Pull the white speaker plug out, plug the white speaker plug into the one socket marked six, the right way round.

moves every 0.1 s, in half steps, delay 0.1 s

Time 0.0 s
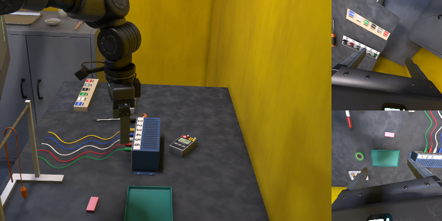C528 R478622454500600500474500597110e429531420 L426612660500600500474500597110e367530678

hold
R500496500 L500496500
R500488500e500488500 L500488500e500488500
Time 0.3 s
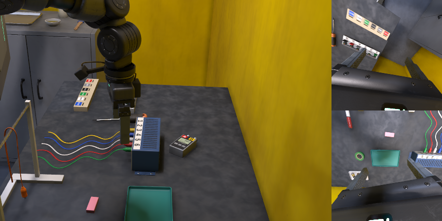C528 R478621454500600500474499597110e429531420 L426612660500600500474500597110e367530678

R500478500e500476500 L500478500e500476500
R500466500e502466499 L500468500e501466502
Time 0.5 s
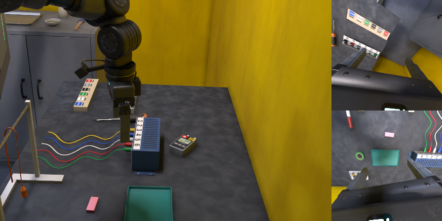C528 R478619454500600501474499597110e429529420 L426609660500600500474500597110e367527678

R498458501e500458500 L497458499e500460500
R498448501e496452502 L500448500e496452497
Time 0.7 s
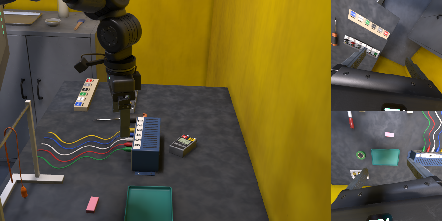C528 R478615454500600501474499597110e429524420 L426605660500600500474500597110e367523678

R500446500e496452502 L500446500e498452496
R500452500e498456501 L500452500e499454498
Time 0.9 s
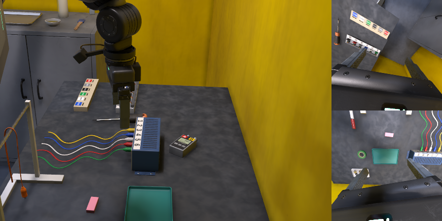C528 R478609454500600501474499597110e428519421 L426599660500600500474500597110e367518677

R500458500e500458500 L500456500e500456500
R500458500e500458500 L500458500e500458500
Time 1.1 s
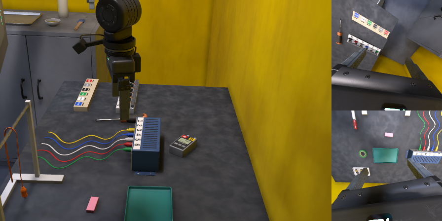C528 R478604454500600501474499597110e428515421 L426595660500600500474500597110e367513677

R500460500e500458500 L500460500e501460502
R500460500e500460500 L500460500e500460500
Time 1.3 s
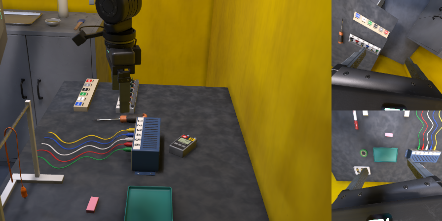C528 R478600454500600501474499597110e428510421 L426590660500600500474500597110e367509677

R499460498e500460500 L500460500e500460500
R500458500e500460500 L500458500e500458500
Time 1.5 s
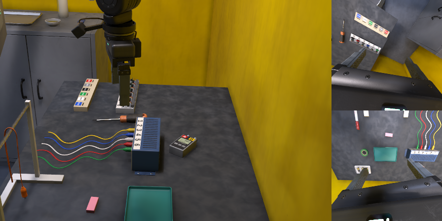C528 R478597454500600501474499597110e428508421 L426587660500600500474500597110e367507677

R500460500e502460499 L500460500e500460500
R500460500e500460500 L500458500e500458500
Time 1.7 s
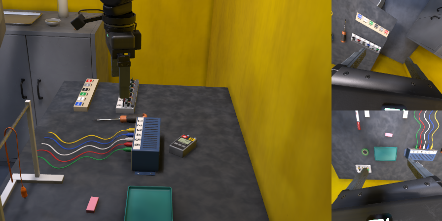C528 R478591454500600501474499597110e428502421 L426581660500600500474500597110e367500677

R500460500e500458500 L500458500e500458500
R500458500e500458500 L498460501e500458500
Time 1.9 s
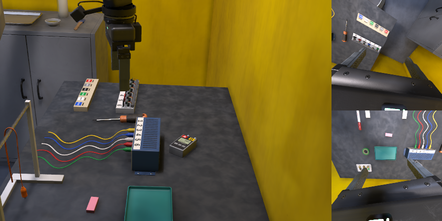C528 R478587454500600501474499597110e428497421 L426577660500600500474500597110e367496677

R500458500e500458500 L498458501e500458500
R500460500e500460500 L500458500e500460500
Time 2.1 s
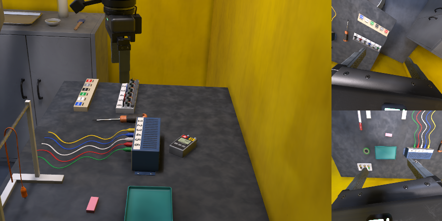C528 R478582454500600501474499597110e428493421 L426573660500600500474500597110e367491677

R500458500e500458500 L500458500e500460500
R500460500e500460500 L500462500e501460502
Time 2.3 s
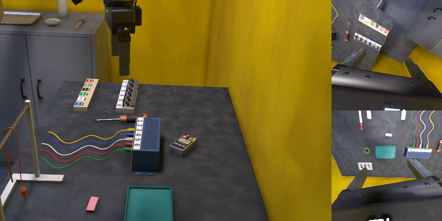C528 R478579454500600501474499597110e428491421 L426569660500600500474500597110e367489677

R500462500e502460499 L500464500e501460502
R500472500e505466497 L500470500e503464505
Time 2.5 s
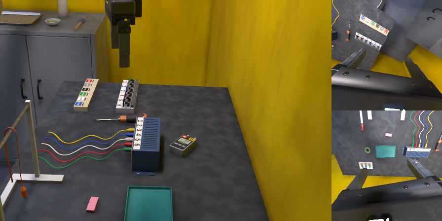C528 R478574454500600500474499597110e428484421 L426564660500600500474500597110e367483677

R500480500e504476498 L500480500e502476504
hold
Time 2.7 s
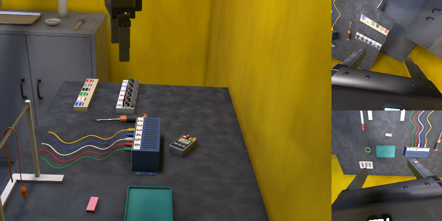C528 R478572454500600500474500597110e429481420 L426562660500600500474500597110e367480678

hold
hold
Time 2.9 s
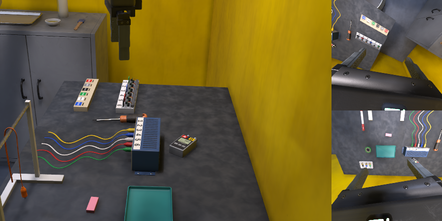C528 R478572454500600500474499597110e429482420 L426562660500600500474500597110e367480678

hold
R499500498500500500497
R499512494503502494500
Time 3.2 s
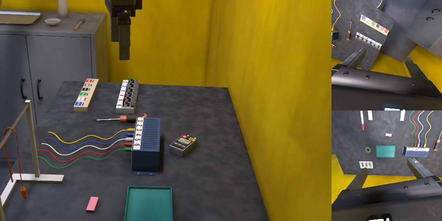C528 R478572454500600500474499597110e429481420 L426562660500600500474500597110e367480678

R499526487506504485500
R500546475508506477494 L499498498
